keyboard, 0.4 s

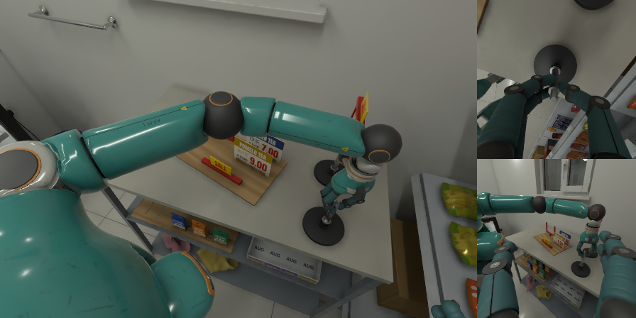R 165 317 16, -26 7 96, 96 -8 27, 126, tips 0 -75 146, 12 74 147, -12 74 147. L 259 546 309, 0 100 1, 100 0 -1, 3, tips 0 10 144, 12 -9 145, -12 -11 146. Base. Camera 1487, 1 76 65, 100 -1 0

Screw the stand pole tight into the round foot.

L> a1 s2 e47 j1 x3
